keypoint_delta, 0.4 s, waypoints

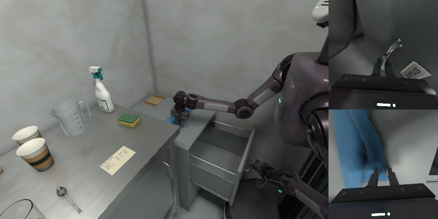R 44 672 841, -4 100 2, 85 4 -52, 26. L 465 875 645, -15 58 80, -58 -71 40, 12. Base. Camera 1401, -5 54 84, 100 9 0

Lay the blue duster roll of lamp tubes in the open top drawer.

R499507499507500498497500504 L499501499509509496495492505 B500500500
